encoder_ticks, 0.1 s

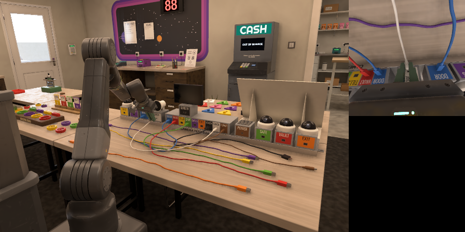R joints -32 41 75 -24 40 47, 678 246 58, 50 0 -87, 0 100 0, 10. Torso joints 299. Base. Camera -304 -561 453, 80 53 -29, 55 -84 -3
1686,2520,2901,1775,2504,2586,10,299,0,0,2048

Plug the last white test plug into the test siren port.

1687,2522,2897,1777,2505,2582,0,299,0,0,2048
